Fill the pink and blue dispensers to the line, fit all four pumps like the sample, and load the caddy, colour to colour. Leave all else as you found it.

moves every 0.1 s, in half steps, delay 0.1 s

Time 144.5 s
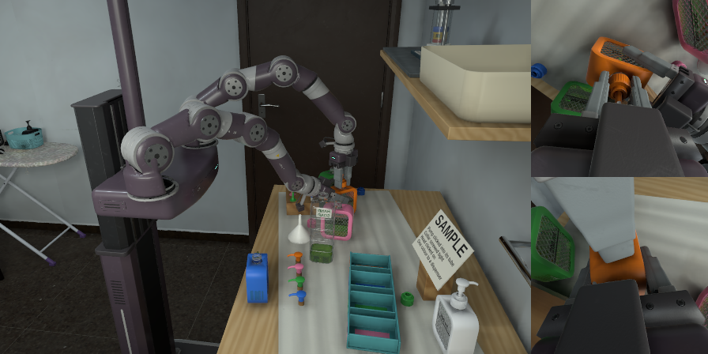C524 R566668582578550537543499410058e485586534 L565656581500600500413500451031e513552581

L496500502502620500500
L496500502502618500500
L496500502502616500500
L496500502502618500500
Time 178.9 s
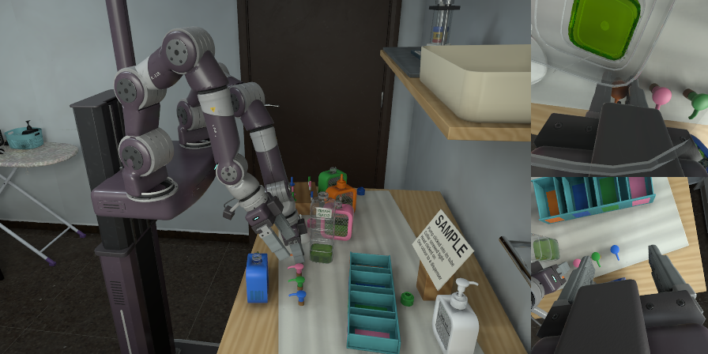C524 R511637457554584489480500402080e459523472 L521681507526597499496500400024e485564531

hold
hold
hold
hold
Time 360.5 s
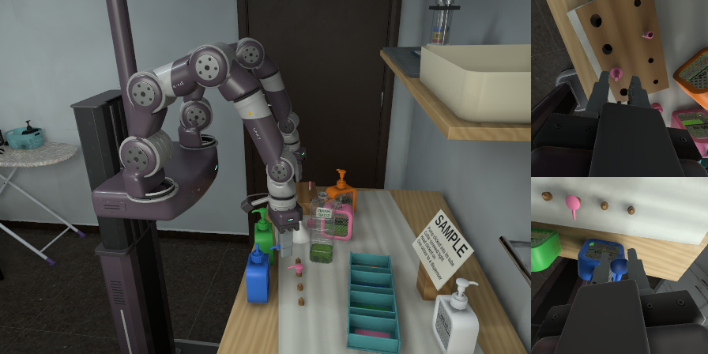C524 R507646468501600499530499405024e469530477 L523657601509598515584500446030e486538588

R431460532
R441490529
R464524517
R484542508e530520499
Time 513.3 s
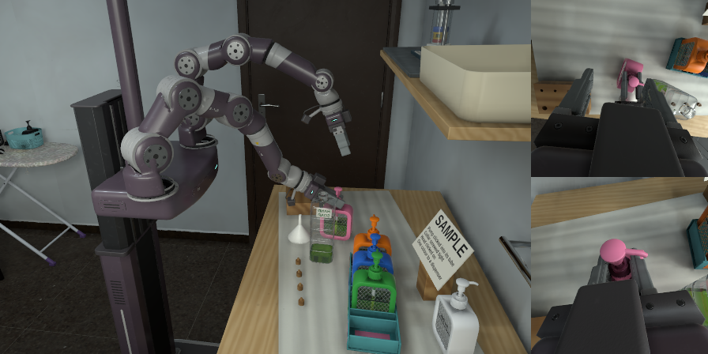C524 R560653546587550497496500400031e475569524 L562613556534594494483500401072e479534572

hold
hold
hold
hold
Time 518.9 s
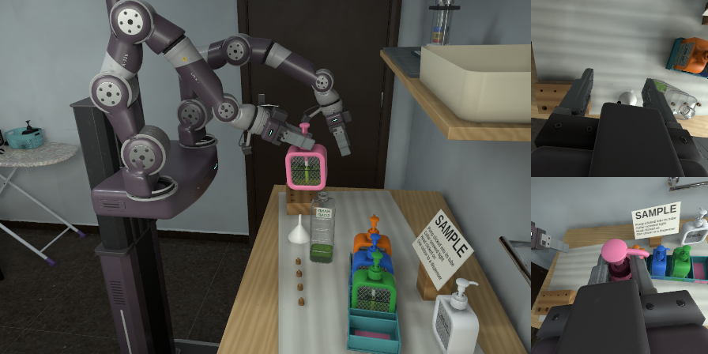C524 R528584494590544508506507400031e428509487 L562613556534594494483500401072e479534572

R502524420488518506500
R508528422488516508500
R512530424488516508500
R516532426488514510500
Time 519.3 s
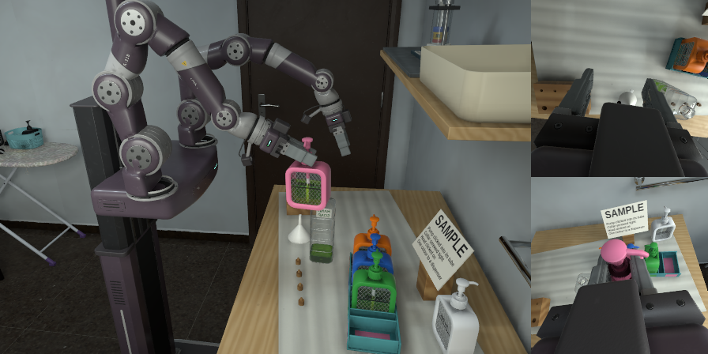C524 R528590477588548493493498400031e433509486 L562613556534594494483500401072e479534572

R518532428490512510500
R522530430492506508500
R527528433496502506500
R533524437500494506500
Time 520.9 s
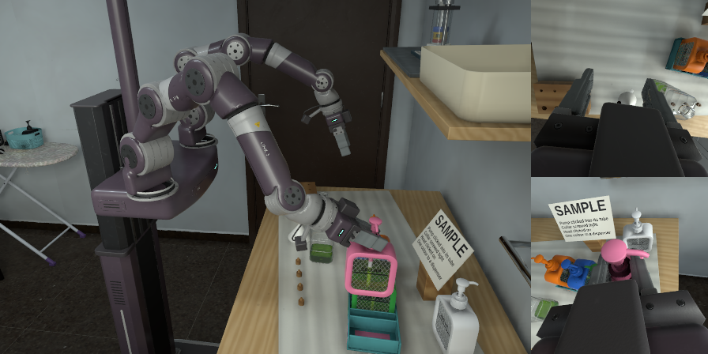C524 R558620431585551512513503401031e473536450 L562613555534594494483500401072e479534572

R506564492496504498500
R502540498
Re514510490
hold
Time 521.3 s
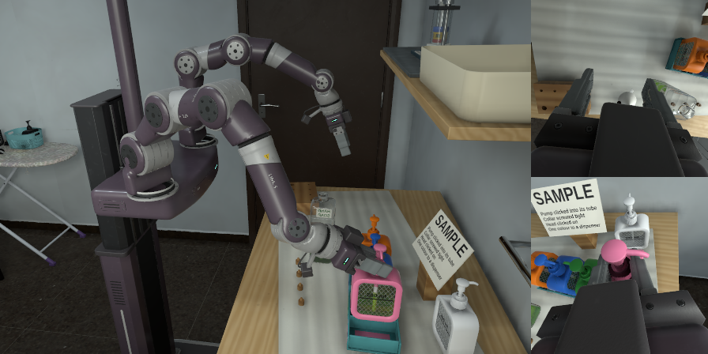C524 R561633428586550511512501401031e478547446 L562613555534594494483500401072e479534572

hold
R498498502500500498500
R498498502
hold
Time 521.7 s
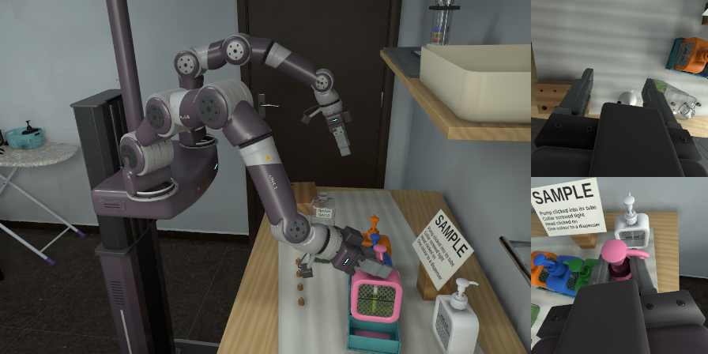C524 R561633428586550511512501401031e479547446 L562613556534594494483500401072e479534572

hold
hold
R498494504
R496494506
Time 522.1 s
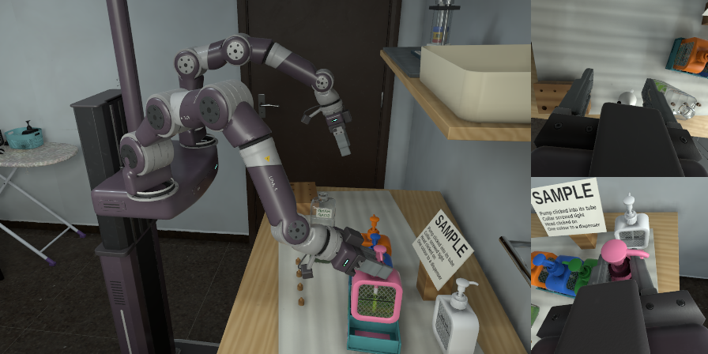C524 R561633428586550511512501401031e479547446 L562613556534594494483500401072e479534572

R496494506
hold
hold
hold
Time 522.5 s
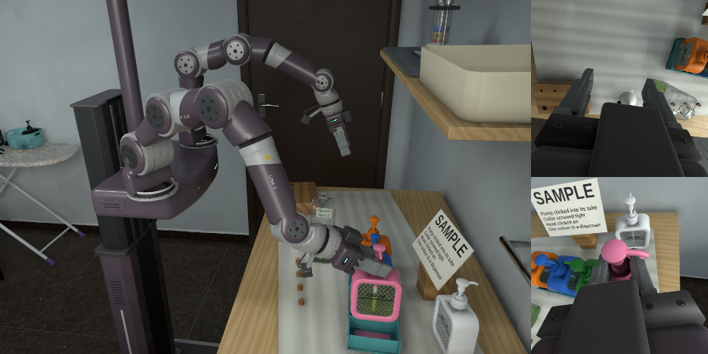C524 R560633429586550511512501401031e479546446 L562613556534594494483500401072e479534572

hold
R498522502
R500542500498502500500
R498534500
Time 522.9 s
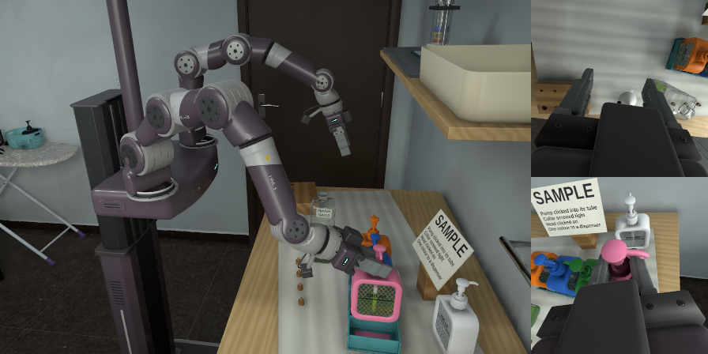C524 R561634429586550511512501401031e479548446 L562613556534594494483500401072e479534572

R498512502
hold
hold
hold
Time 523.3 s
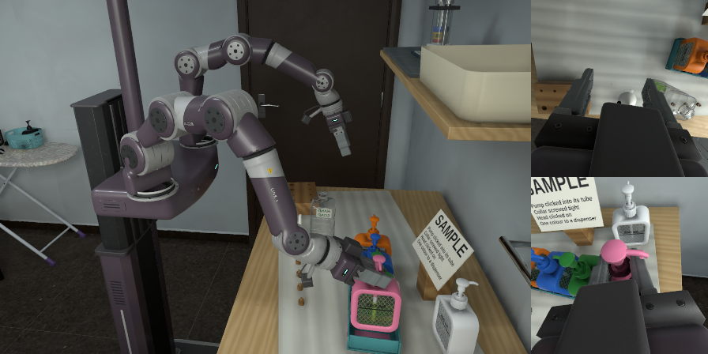C524 R561639428586550510511500401031e481551445 L562613555534594494483500401072e479534572

hold
hold
R496502496510496494500
R492508490520492490500
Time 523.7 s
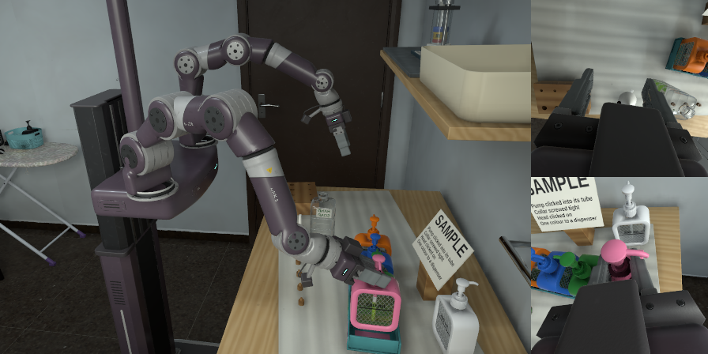C524 R561639429586550510511500401031e481551445 L562613556534594494483500401072e479534572

R492516492516492492500
R494516496
R496514500
R496510502
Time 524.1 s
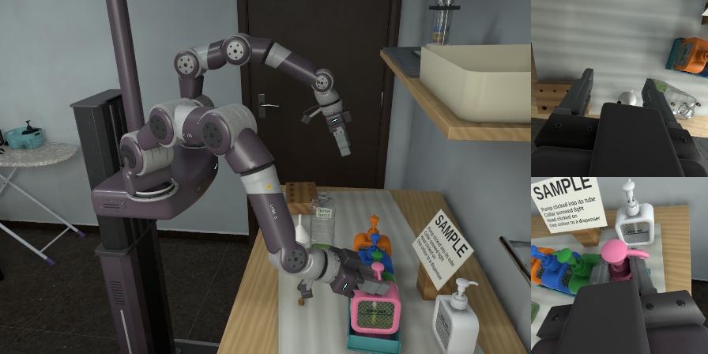C524 R560643427588544518516509402031e481558440 L562613555534594494483500401072e479534572

R496506498
R496500492
R498500500494500502500
R500500510486500502500
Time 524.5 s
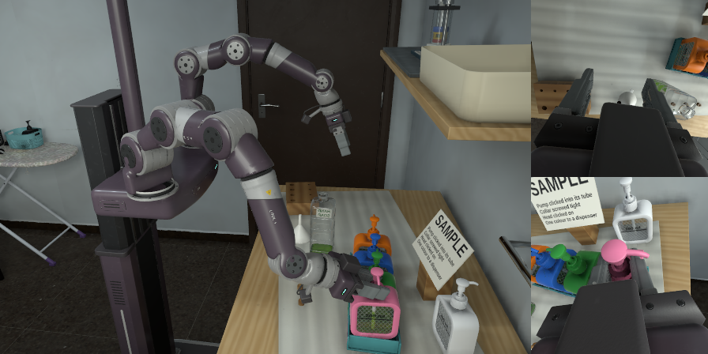C524 R560645426588545518516509402031e481560439 L562613556534594494483500401072e479534572

R500504516484500504500
R500504512488500502500
R498504508
hold
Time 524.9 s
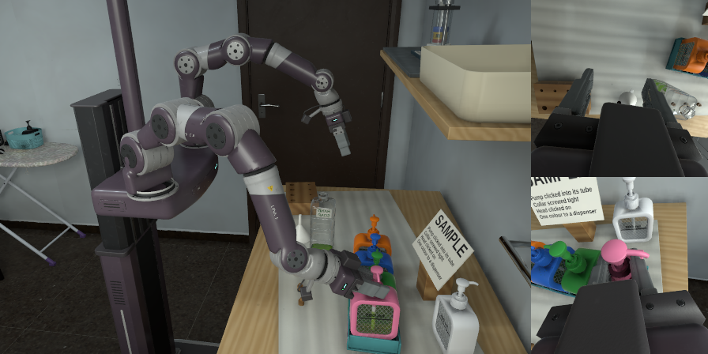C524 R560646428587548514515502401031e482559442 L562613556534594494483500401072e479534572

hold
hold
hold
hold
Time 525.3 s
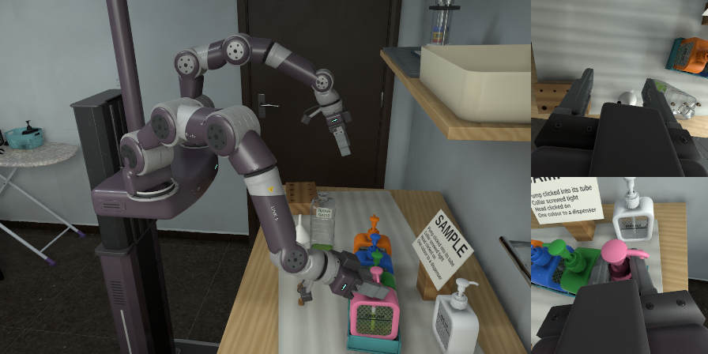C524 R560646428587547514515501401031e482559442 L562613555534594494483500401072e479534572

hold
R498508502
R498522502
R498528502
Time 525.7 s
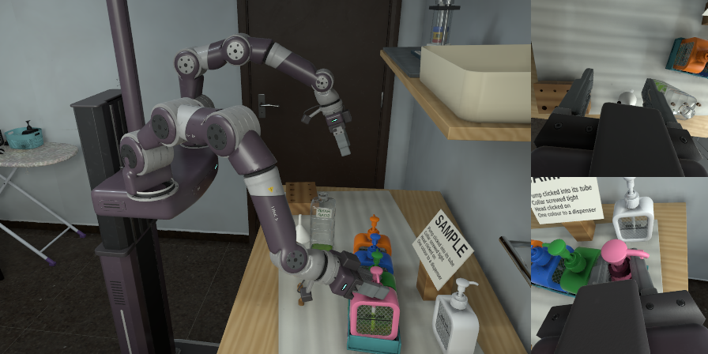C524 R560647428587547514515501401031e482559442 L562613556534594494483500401072e479534572

R498522502
R496514502
R496506502
hold
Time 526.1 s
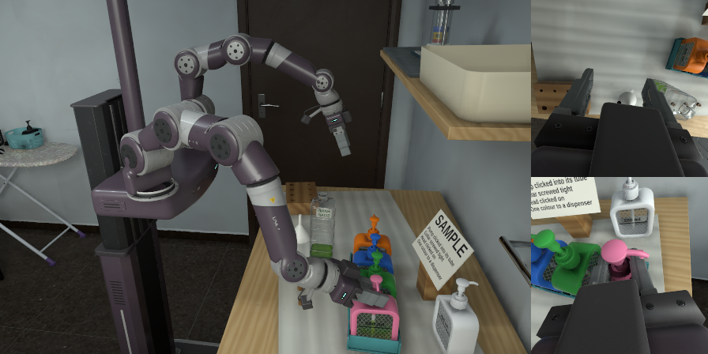C524 R561652428587547513514501401031e483564441 L562613556534594494483500401072e479534572

hold
hold
hold
hold
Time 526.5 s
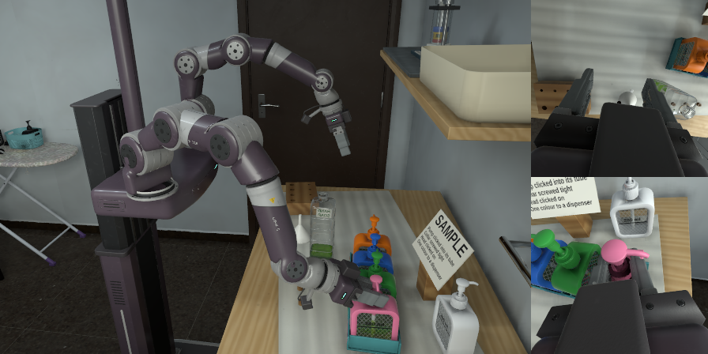C524 R561652429587547513514501401031e483564441 L562613556534594494483500401072e479534572

R496502502500498502525
hold
hold
hold
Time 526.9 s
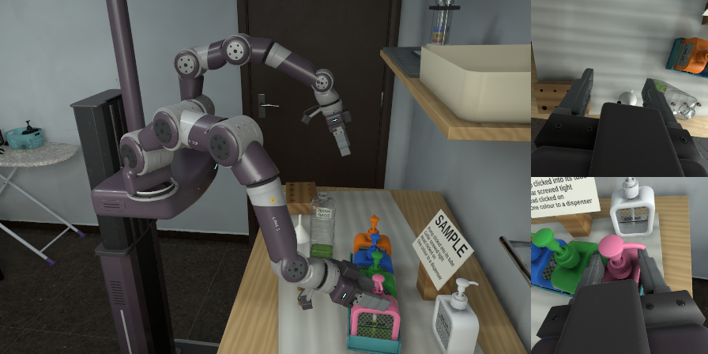C524 R560653429587548513515501401056e483564441 L562613556534594494483500401072e479534572

hold
R480488500
R458476495
R438464493
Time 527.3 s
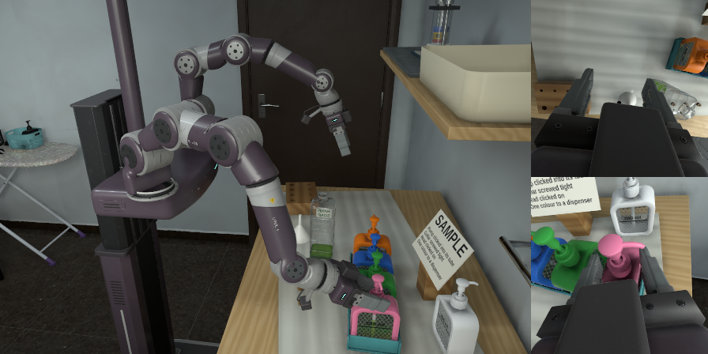C524 R559652428587548514515501401056e483563441 L562613556534594494483500401072e479534572

R426458490500498498538
R422454492
R426454494
R436456505500500500500
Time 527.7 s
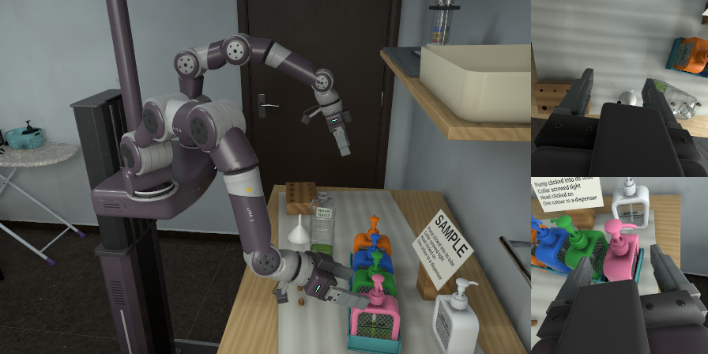C524 R545644426587547514515501401094e474553438 L562613556534594494483500401072e479534572

R446456515
R454460521
R460466519
R474478511
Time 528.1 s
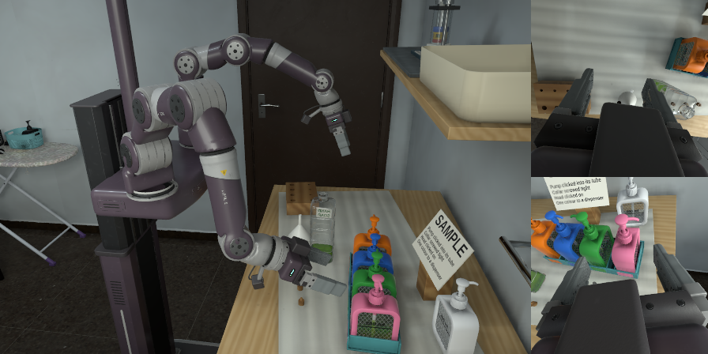C524 R533636428587548513515501401094e466543438 L562613556534594494483500401072e479534572

hold
Re506494494
R498498502
hold
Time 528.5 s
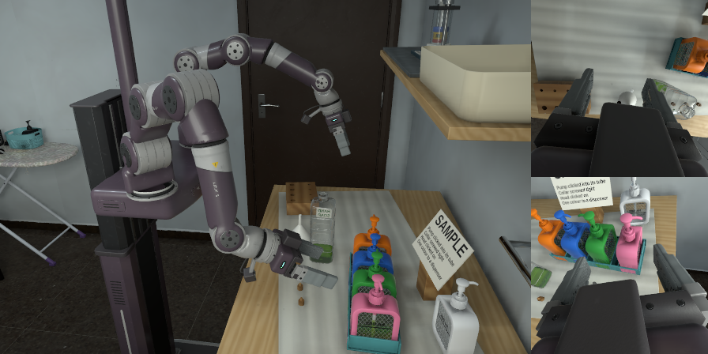C524 R530633429587548514515501401094e464540439 L562613556534594494483500401072e479534572

R498496502
hold
hold
hold
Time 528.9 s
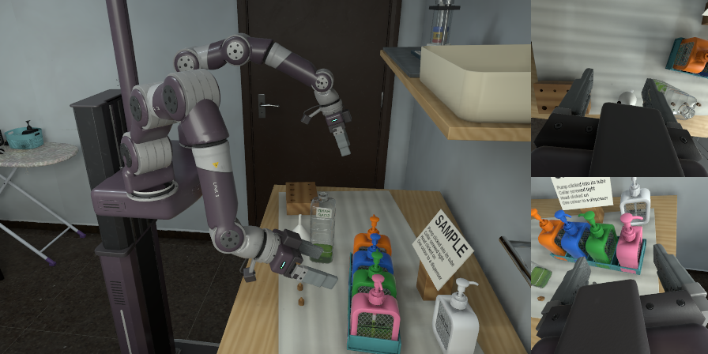C524 R530633429587548514515501401094e464540439 L562613556534594494483500401072e479534572

hold
hold
hold
hold
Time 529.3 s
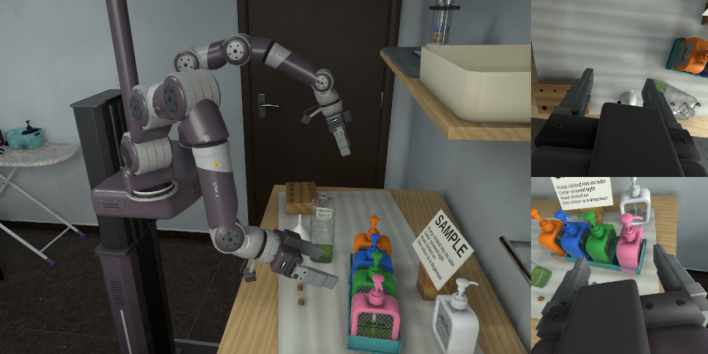C524 R530633429587548514515501401094e464540439 L562613556534594494483500401072e479534572

hold
hold
hold
hold
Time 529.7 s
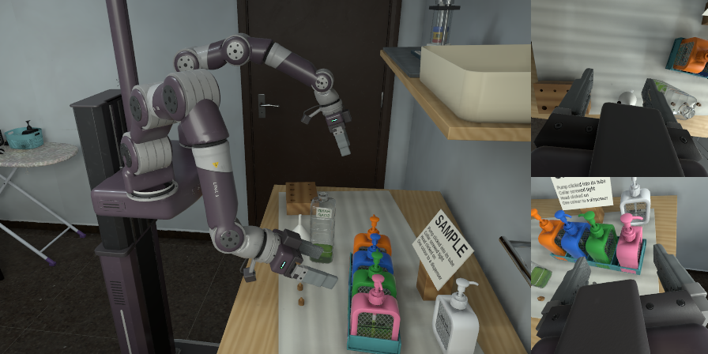C524 R530633429587548514515501401094e464540439 L562613556534594494483500401072e479534572

hold
hold
hold
hold
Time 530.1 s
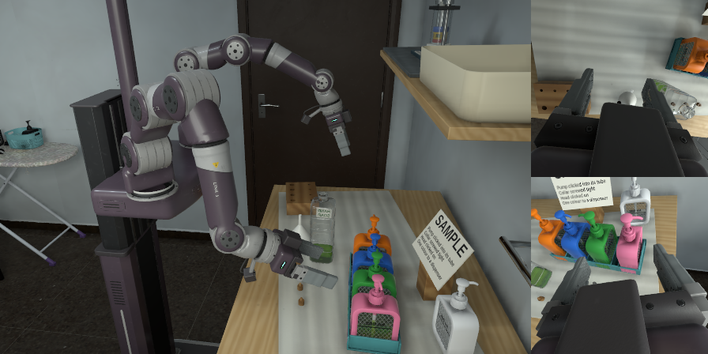C524 R530633429587548514515501401094e464540439 L562613556534594494483500401072e479534572

hold
hold
hold
hold
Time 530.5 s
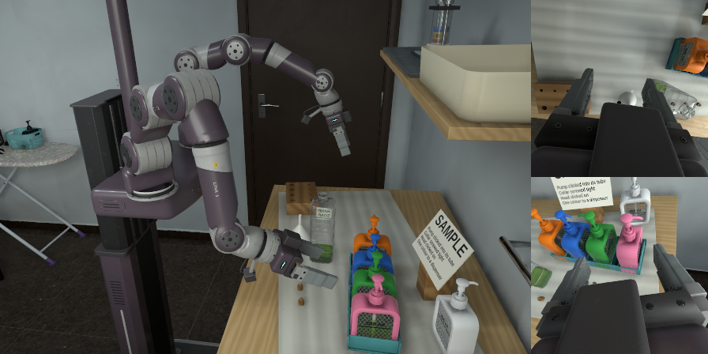C524 R530633429587548514515501401094e464540439 L562613556534594494483500401072e479534572

hold
hold
hold
hold
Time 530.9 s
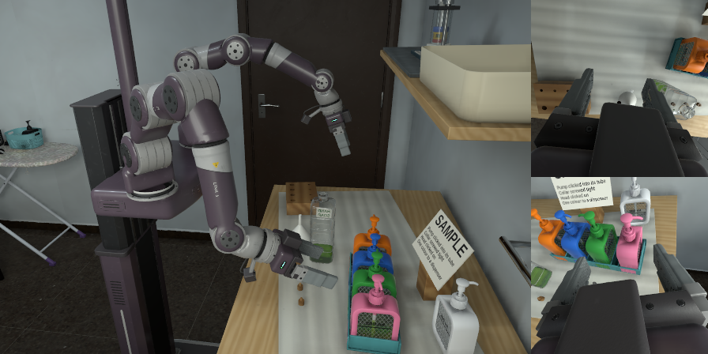C524 R530633429587548514515501401094e464540439 L562613556534594494483500401072e479534572

hold
hold
hold
hold
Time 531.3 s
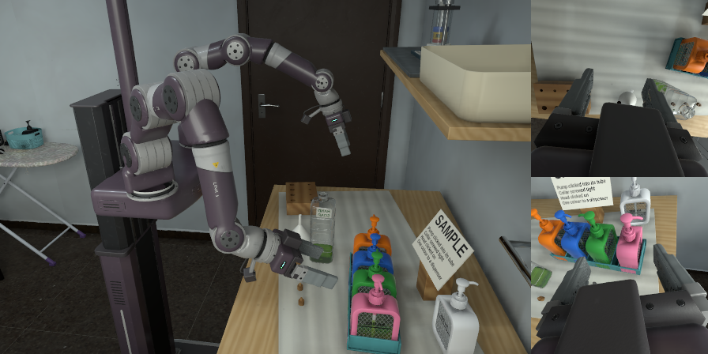C524 R530633429587548514515501401094e464540439 L562613556534594494483500401072e479534572

hold
hold
hold
hold
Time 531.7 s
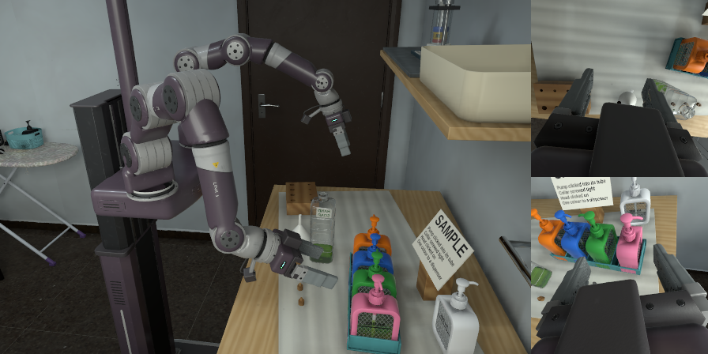C524 R530633429587548514515501401094e464540439 L562613556534594494483500401072e479534572

hold
hold
hold
hold
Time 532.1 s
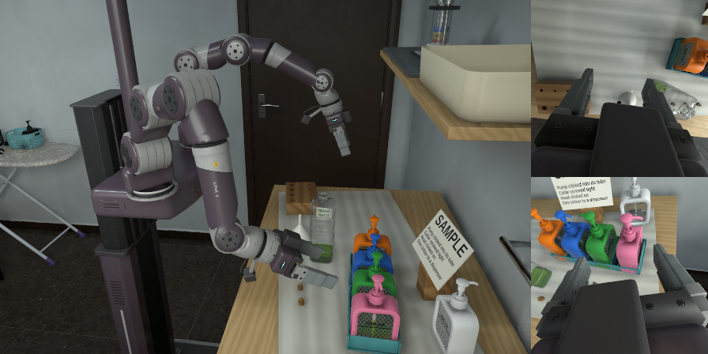C524 R530633429587548514515501401094e464540439 L562613556534594494483500401072e479534572

hold
hold
hold
hold
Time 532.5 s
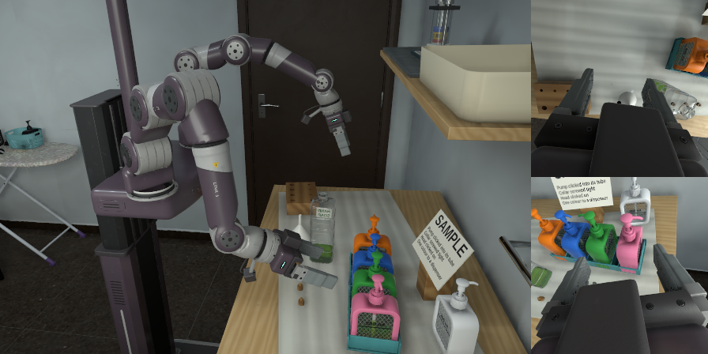C524 R530633429587548514515501401094e464540439 L562613556534594494483500401072e479534572

hold
hold
hold
hold
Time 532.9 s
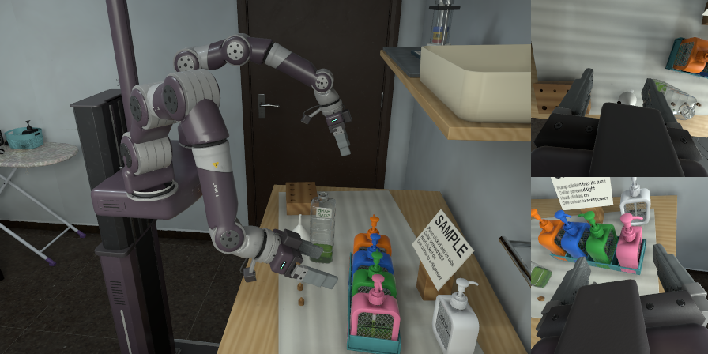C524 R530633429587548514515501401094e464540439 L562613556534594494483500401072e479534572

hold
hold
hold
hold
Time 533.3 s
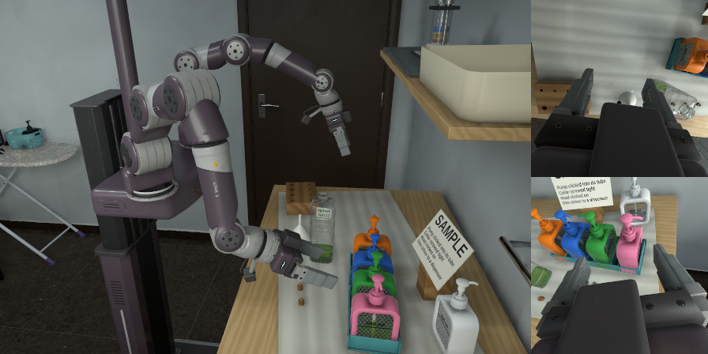C524 R530633429587548514515501401094e464540439 L562613556534594494483500401072e479534572

hold
hold
hold
hold
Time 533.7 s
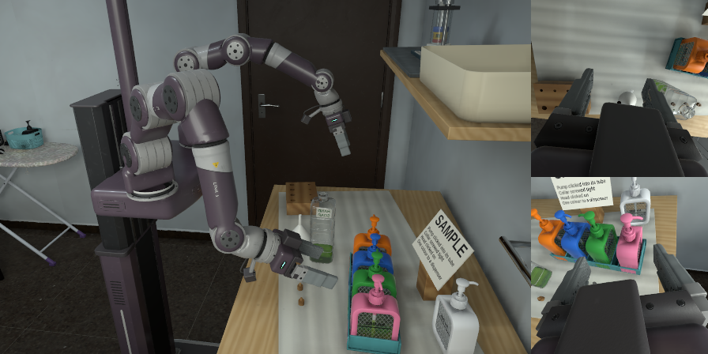C524 R530633429587548514515501401094e464540439 L562613556534594494483500401072e479534572

hold
hold
hold
hold
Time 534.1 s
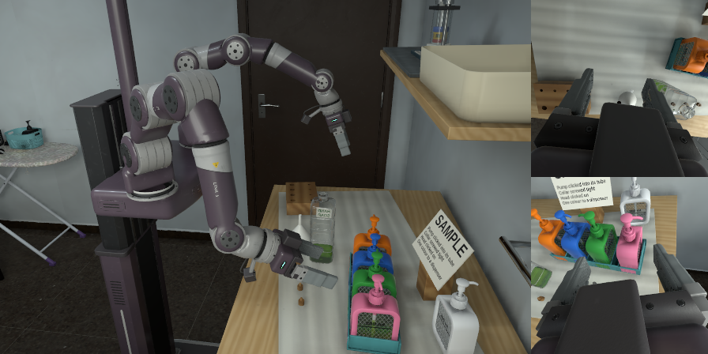C524 R530633429587548514515501401094e464540439 L562613556534594494483500401072e479534572

hold
hold
hold
hold
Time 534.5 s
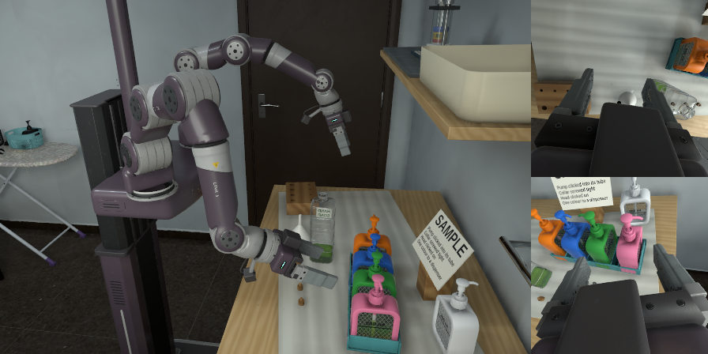C524 R530633429587548514515501401094e464540439 L562613556534594494483500401072e479534572

done
